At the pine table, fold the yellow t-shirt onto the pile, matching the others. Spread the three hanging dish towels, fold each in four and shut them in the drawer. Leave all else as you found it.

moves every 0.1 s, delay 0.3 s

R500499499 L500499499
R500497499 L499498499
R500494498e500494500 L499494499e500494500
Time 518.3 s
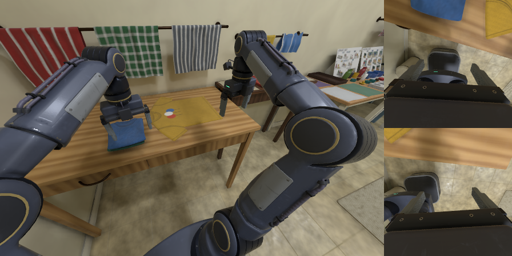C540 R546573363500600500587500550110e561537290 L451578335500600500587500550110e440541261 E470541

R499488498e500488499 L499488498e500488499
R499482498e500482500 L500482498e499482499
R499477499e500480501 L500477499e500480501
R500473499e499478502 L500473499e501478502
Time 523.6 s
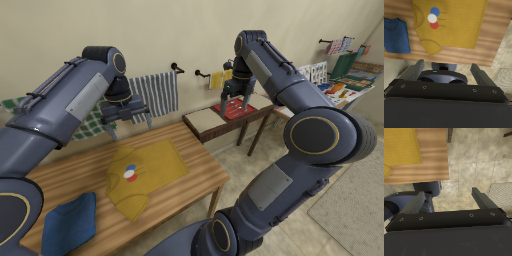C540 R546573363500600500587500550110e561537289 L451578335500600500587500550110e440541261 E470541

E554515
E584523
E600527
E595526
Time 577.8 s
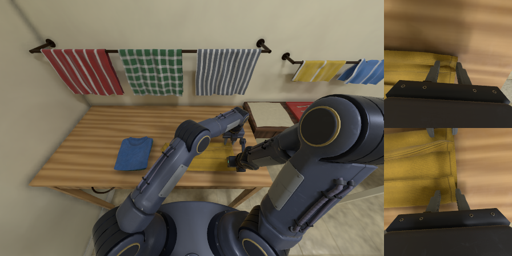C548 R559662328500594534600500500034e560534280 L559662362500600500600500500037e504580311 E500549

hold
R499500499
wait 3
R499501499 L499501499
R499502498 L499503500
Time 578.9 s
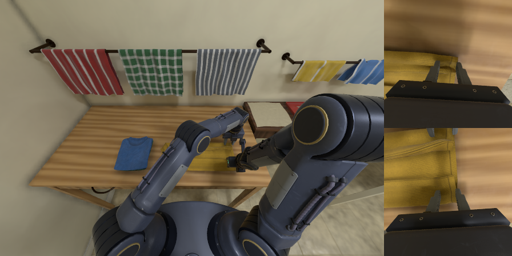C548 R559663328500594534600500500034e558534282 L559663362500600500600500500037e504581311 E500549

R500507498e477507513 L498508500500500500497
R499506498 L498507500500500500496
R499504498 L499505500500500500509
R499503498 L499503499
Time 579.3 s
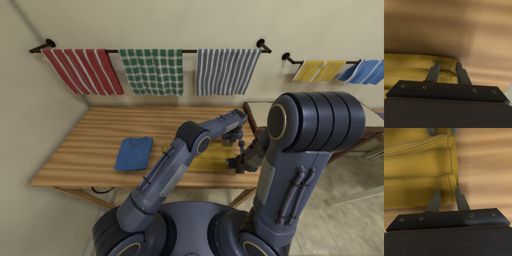C548 R559666328500594534600500500034e549536286 L559667363500600500600500500037e504582312 E500549

L499503499
R499502499500500500495 L499503499500500500493
hold
L499502499500500500493
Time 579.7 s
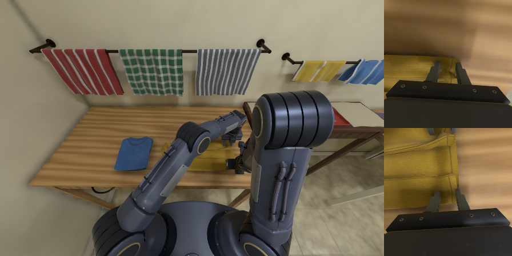C548 R559668328500594535600500500034e543538289 L559668363500600500600500500036e504583313 E500549

hold
hold
hold
R499503499499500500492 L499502499500500500493
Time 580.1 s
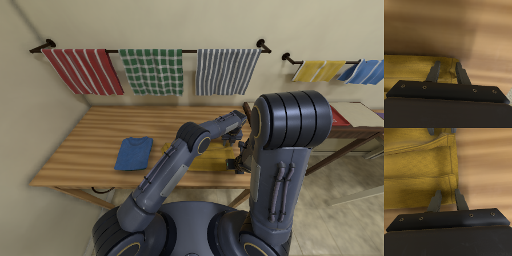C548 R559667328500594535600500500030e543538289 L559668363500600500600500500032e504583313 E500549

hold
hold
hold
R500502499500500500494 L499502499500500500494
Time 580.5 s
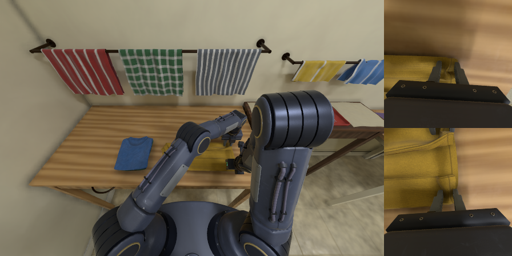C548 R559668328500594534600500500023e543538289 L559668363500600500600500500029e505583313 E500549

hold
R499503499500500500493 L500502498500500500493
hold
R499502499500500500496 L500502498500501500496
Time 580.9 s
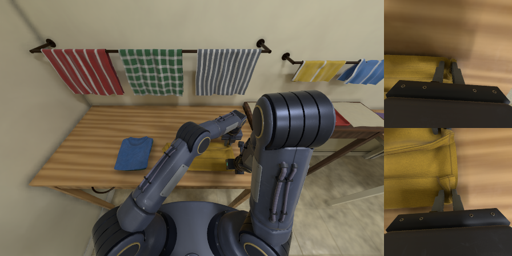C548 R559667328500594535600500499018e544538289 L558668363500600500600500500017e504583313 E500549

hold
R500503499
hold
hold
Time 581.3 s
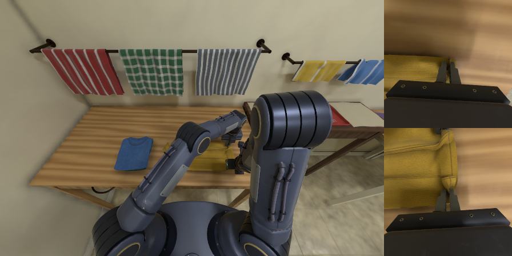C548 R559667328500594535600500499007e543538289 L559668363500600500600500499006e505583313 E500549

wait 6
R500503499499500500500
hold
hold
hold
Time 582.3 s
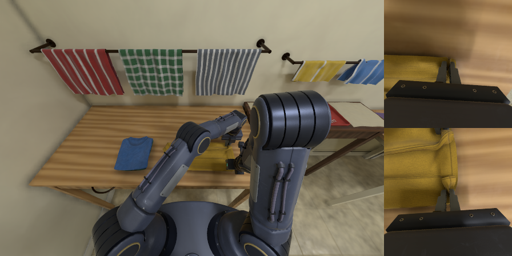C548 R559667328500594535600500499007e543538289 L559668363500600500600500499006e505583313 E500549

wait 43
R499498499 L499498499
R498494499 L498493499500500499500
R496488499500500499500 L496487499
R494482499500500499495 L494482499
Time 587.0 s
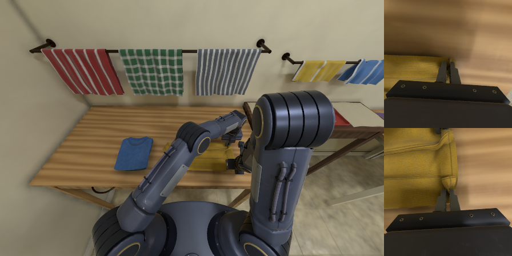C548 R559667328500594535600500499007e544538289 L559668363500600500600500499006e505583313 E500549

R492479499500500499500 L492478498500500499500
R492478500500500498500 L491478498500500498500
R489478500500500497500 L490478499500499497500
R487479499 L488479499
